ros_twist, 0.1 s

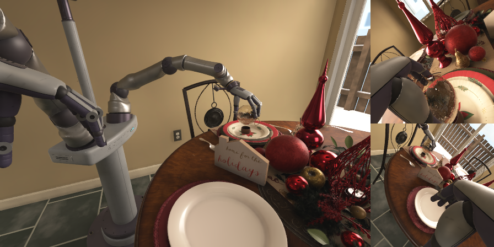R 397 -586 308, 0 -1 -100, 71 71 -1, 106, tips 16 -12 136, 28 115 137, 5 116 138, -18 116 134. L 780 86 118, 20 -13 -97, -81 54 -24, 96, tips 17 6 137, 27 -105 138, 6 -107 138, -16 -101 134. Camera 661 -787 439, -20 90 -39, 98 20 -6

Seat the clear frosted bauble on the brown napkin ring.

right_twist: {linear: {x: 0.000, y: 0.000, z: 0.000}, angular: {x: 0.00, y: 0.00, z: 0.00}}
right_gripper: {position: 0.106}
right_thumb: {thumb_x: 0.000, thumb_y: 0.000, thumb_z: 0.000}
right_index: {index_x: 0.000, index_y: 0.000, index_z: 0.000}
right_middle: {middle_x: 0.000, middle_y: 0.000, middle_z: 0.000}
right_ring: {ring_x: 0.000, ring_y: 0.000, ring_z: 0.000}
left_twist: {linear: {x: 0.000, y: 0.004, z: -0.069}, angular: {x: 0.01, y: -0.03, z: 0.01}}
left_gripper: {position: 0.080}
left_thumb: {thumb_x: 0.000, thumb_y: 0.000, thumb_z: 0.000}
left_index: {index_x: 0.000, index_y: 0.000, index_z: 0.000}
left_middle: {middle_x: 0.000, middle_y: 0.000, middle_z: 0.000}
left_ring: {ring_x: 0.000, ring_y: 0.000, ring_z: 0.000}
